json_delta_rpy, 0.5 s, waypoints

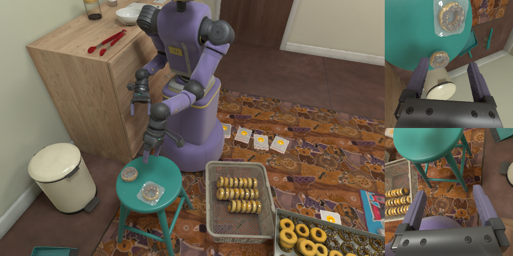R 325 -104 524, 71 35 -62, 34 -93 -13, 68. L 538 91 557, 41 -4 -91, 91 -8 41, 57. Camera 978 451 1252, -65 -29 -70, -43 90 2

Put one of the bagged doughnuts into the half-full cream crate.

{"right": {"position": {"x": 0.0, "y": 0.0, "z": -38.0}, "rotation": {"roll": -0.3, "pitch": -0.3, "yaw": 0.0}}, "left": {"position": {"x": 0.0, "y": 0.0, "z": -38.0}, "rotation": {"roll": 0.1, "pitch": -0.6, "yaw": 0.0}, "grip": 0.85}}
